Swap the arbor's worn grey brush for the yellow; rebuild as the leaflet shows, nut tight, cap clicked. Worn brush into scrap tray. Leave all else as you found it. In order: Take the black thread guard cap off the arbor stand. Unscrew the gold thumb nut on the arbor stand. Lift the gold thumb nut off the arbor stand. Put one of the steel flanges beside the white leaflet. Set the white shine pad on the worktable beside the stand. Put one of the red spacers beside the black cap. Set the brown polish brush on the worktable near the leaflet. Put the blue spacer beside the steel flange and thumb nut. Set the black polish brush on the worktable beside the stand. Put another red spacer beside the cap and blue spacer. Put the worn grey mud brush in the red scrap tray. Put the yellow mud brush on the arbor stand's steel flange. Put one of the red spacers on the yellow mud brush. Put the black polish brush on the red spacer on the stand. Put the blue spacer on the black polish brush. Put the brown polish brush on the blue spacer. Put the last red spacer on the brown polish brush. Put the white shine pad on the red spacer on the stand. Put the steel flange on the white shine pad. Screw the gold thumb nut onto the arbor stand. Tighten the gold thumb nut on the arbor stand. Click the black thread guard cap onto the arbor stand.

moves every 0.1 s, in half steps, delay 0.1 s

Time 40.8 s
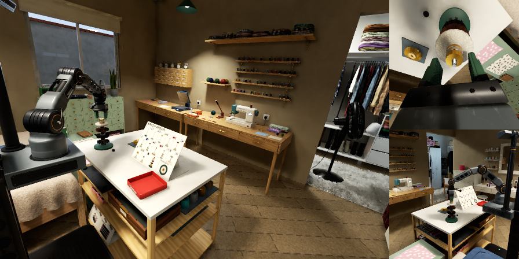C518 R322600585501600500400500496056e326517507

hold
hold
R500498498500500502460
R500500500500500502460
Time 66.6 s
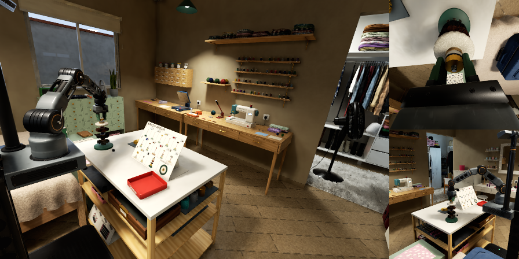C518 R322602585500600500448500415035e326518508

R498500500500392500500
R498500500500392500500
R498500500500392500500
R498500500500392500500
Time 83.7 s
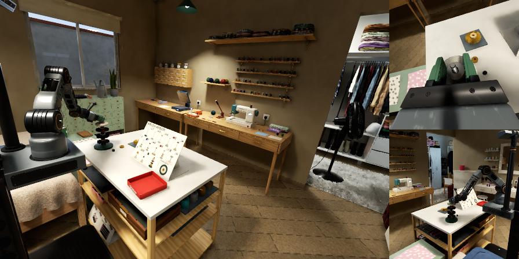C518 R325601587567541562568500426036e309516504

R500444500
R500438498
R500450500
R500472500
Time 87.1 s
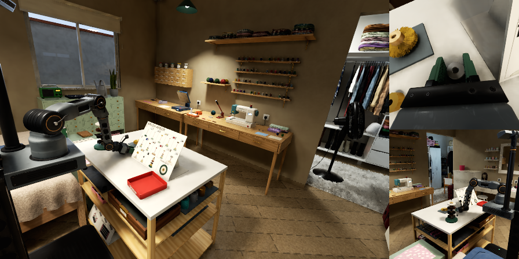C518 R391656569576541551556500417040e347554522

hold
hold
hold
hold
R484474490
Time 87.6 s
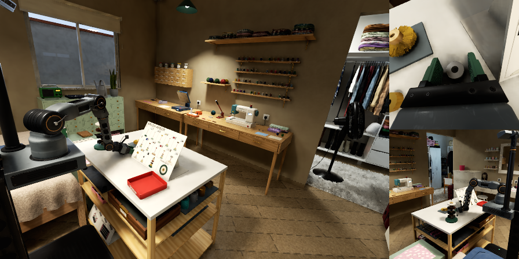C518 R391657569576541551556500417054e347554522

R464446482500500500506
R446430481500498500500
R436426483
R430426487500498500500
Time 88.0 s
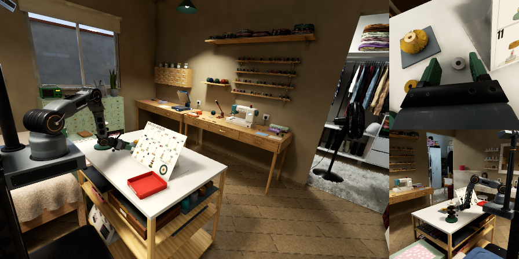C518 R382645566575541552557500418060e342544521

R428424489500496498500
R428424489502496498500
R428424487502496498500
R426424487500496498500
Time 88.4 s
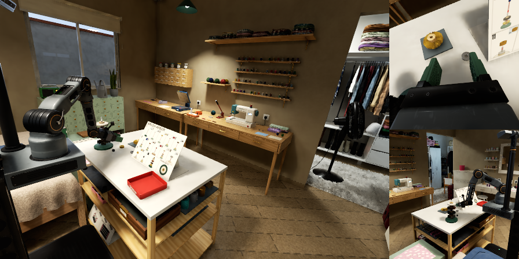C518 R366628563574540554559500419060e330528515

R426424489500496498500
R428424489502496498500
R428424489502496498500
R424426495500496500500
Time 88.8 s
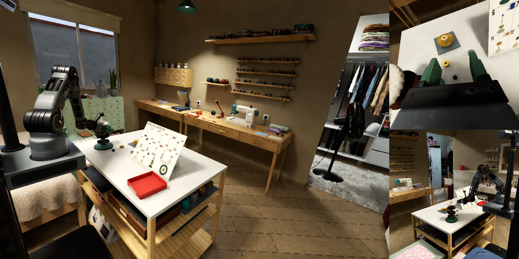C518 R350611561573538557562500421060e320514504

R420432505500494500500
R420442525502494498500
R421454545502496498500
R425474563502496498500
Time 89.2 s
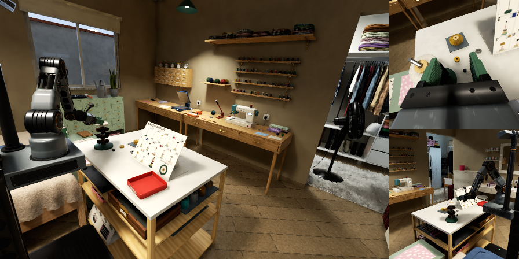C518 R333597565571537560565500424060e313506493

R435492573502494498500
R451502567
R467506552500496500500
R484504528
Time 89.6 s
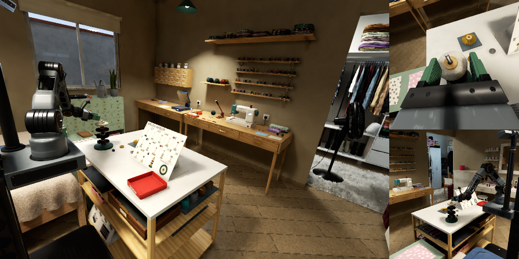C518 R320596579569536562567500426060e307511498

R496502510
hold
hold
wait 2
R500500500
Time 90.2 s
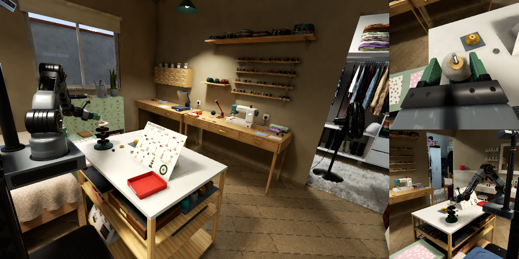C518 R319596582569536563568500426060e306513499

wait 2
R516516514
R530532526
R530536526
R522532518
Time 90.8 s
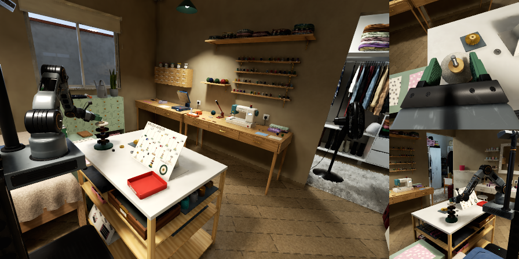C518 R322600585569536563568500426060e307516503

R510518508
R502506502
R500500500
R500500500500500500469
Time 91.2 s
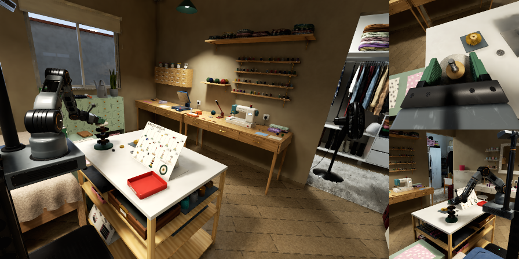C518 R325604587569536563568500426060e308520506

hold
hold
hold
hold
hold
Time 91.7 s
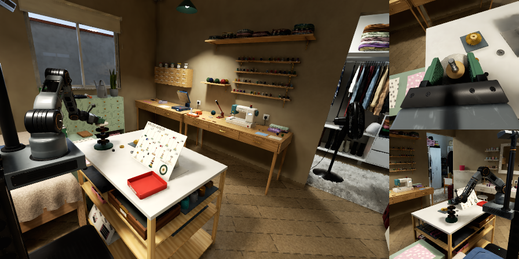C518 R325604587569536563568500426048e308520506

hold
hold
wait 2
R500472500
R500444500
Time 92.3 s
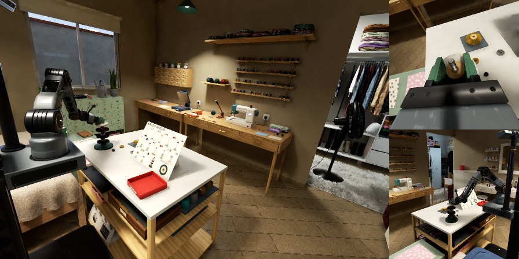C518 R325604587569536563568500426038e308520506

R500426498
R500420500
R500430500
R502448500
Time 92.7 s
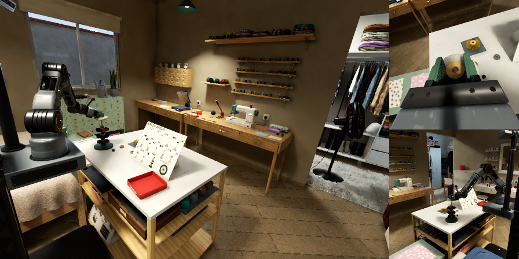C518 R325589587569536563568500426038e310511499

R502472500
hold
hold
hold
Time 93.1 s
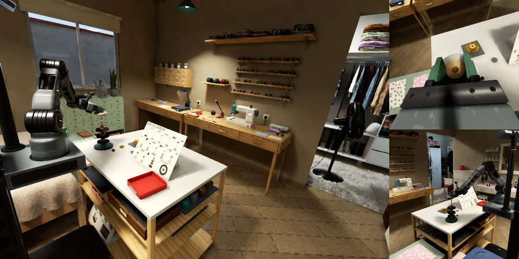C518 R325582587569536563568500426038e311508495

R480496526500498500500
R459494555500494500500
R447502575500492500500
R445512583502490500500
